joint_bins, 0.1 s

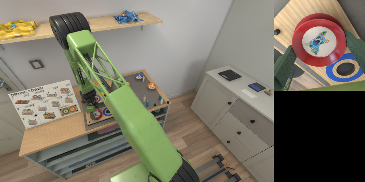R joints -19 54 117 -1 9 -45, 725 234 54, 0 0 -100, 91 -42 0, 91. Torso joints 816. Base. Camera 16 162 921, 66 -28 -69, -39 -92 0

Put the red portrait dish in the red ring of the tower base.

128 129 128 128 127 128 200 128 128 128 128
